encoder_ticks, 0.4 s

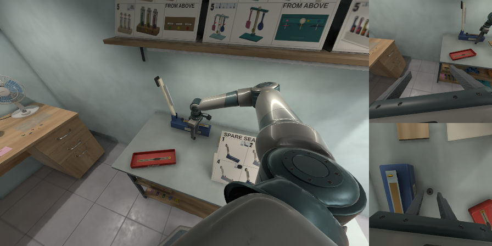R joints 77 62 -104 93 82 -65 11, 564 -462 50, 0 1 -100, -37 93 1, 44. L joints 5 62 18 125 -91 74 -6, 535 385 343, 57 -52 -64, -62 -78 9, 128. Torso joints 801. Base. Head -36 43. Camera 122 -49 732, 59 -43 -68, -59 -81 0
2920,2755,870,3106,2981,1310,2178,44,2102,2757,2250,3468,1013,2889,1978,128,801,0,0,2048,1638,2537

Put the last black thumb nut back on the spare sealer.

2917,2754,869,3102,2979,1314,2157,44,2102,2757,2250,3468,1013,2889,1978,128,801,0,0,2048,1638,2538
